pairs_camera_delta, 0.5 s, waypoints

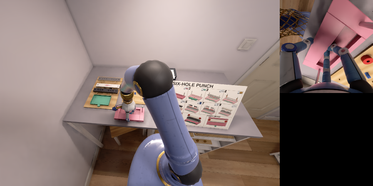R -74 151 747, -1 70 71, 8 -71 70, 23, tips 0 -45 146, 4 5 146, -6 5 146. Base. Head 5 52. Camera 703, 0 -62 -78

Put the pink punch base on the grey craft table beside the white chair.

position x=+0 y=+0 z=+0 rotation rx=+0.2 ry=+0.1 rz=+0.0 grip=+69 thumb thumb_x=+0 thumb_y=-1 thumb_z=+1 index index_x=+48 index_y=+25 index_z=-2 middle middle_x=-45 middle_y=+24 middle_z=-1 | head pan=+0.0 tilt=-0.1
